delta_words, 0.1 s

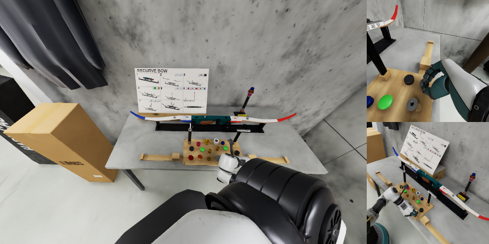R 347 722 349, 15 87 47, 98 -8 -18, 16, tips 15 31 124, 24 63 125, 6 62 125, -9 41 58, -21 40 53. Base. Head -34 47. Camera 756, 0 73 68, 100 0 0

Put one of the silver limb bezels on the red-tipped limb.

R up 5 close 15t500505499i500498499m500498499r500500499l500500500 B500500500
